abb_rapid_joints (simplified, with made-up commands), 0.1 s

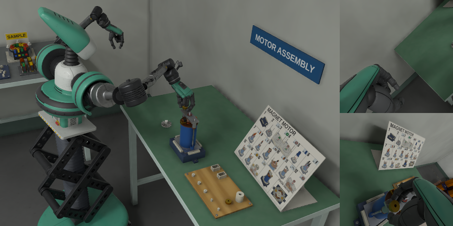R joints 10 115 5 123 80 -92 103, 403 -424 236, -1 1 -100, 34 -94 -1, 27, tips 15 26 125, 24 68 125, 6 68 126, -10 40 66, -21 39 59. L joints 84 58 -35 123 -94 101 -146, 410 184 338, -1 0 -100, -91 42 1, 8, tips 15 -31 124, 15 -63 126, 7 -44 74, -10 -40 66, -22 -39 59. Torso joints 260. Base. Camera -630 -1512 1161, 55 64 -54, 77 -64 3
T_ROB_R: MoveAbsJ [9.6,115.0,5.2,123.1,80.3,-92.0,103.3], v10, fine, tool0;
T_ROB_R: g_MoveTo 27.4;
T_ROB_R: Set_thumb [14.7,25.6,124.5];
T_ROB_R: Set_index [23.7,67.8,125.4];
T_ROB_R: Set_middle [5.8,68.3,125.7];
T_ROB_R: Set_ring [-9.7,40.0,66.0];
T_ROB_R: Set_little [-21.1,39.5,59.4];
T_ROB_L: MoveAbsJ [83.7,58.1,-35.4,123.0,-93.9,100.9,-146.4], v10, fine, tool0;
T_ROB_L: g_MoveTo 7.6;
T_ROB_L: Set_thumb [15.4,-31.0,124.1];
T_ROB_L: Set_index [15.3,-63.3,125.5];
T_ROB_L: Set_middle [6.7,-43.9,74.3];
T_ROB_L: Set_ring [-9.7,-40.3,66.2];
T_ROB_L: Set_little [-21.6,-39.2,59.3];
Set_torso [259.6];
Set_base [0.0,0.0,0.0];

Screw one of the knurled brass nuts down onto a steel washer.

T_ROB_R: MoveAbsJ [29.6,115.0,-13.9,127.8,78.6,-76.2,79.6], v800, fine, tool0;
T_ROB_R: g_MoveTo 27.7;
T_ROB_R: Set_thumb [14.5,24.9,124.5];
T_ROB_R: Set_index [23.6,67.6,125.4];
T_ROB_R: Set_middle [5.8,68.2,125.8];
T_ROB_R: Set_ring [-9.7,39.9,65.9];
T_ROB_R: Set_little [-20.8,39.5,59.5];
T_ROB_L: MoveAbsJ [83.4,58.4,-35.3,123.1,-93.9,100.7,-146.6], v20, fine, tool0;
T_ROB_L: g_MoveTo 7.3;
T_ROB_L: Set_thumb [15.4,-31.3,124.2];
T_ROB_L: Set_index [14.8,-62.4,125.0];
T_ROB_L: Set_ring [-9.6,-40.3,66.1];
T_ROB_L: Set_little [-21.2,-38.9,58.7];
Set_torso [260.5];
